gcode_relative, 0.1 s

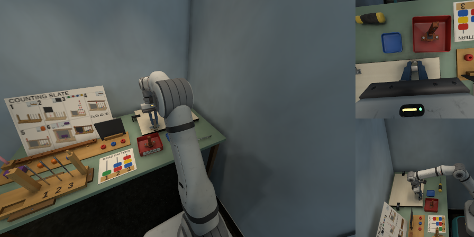R 575 0 86, -32 0 -95, -1 100 1, 16. Base. Camera 3 113 515, 74 -34 -58, -42 -91 0

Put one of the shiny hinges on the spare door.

G91 G1 X0.0 Y0.3 Z-2.4 A0.0 B0.0 C0.0 S9.8
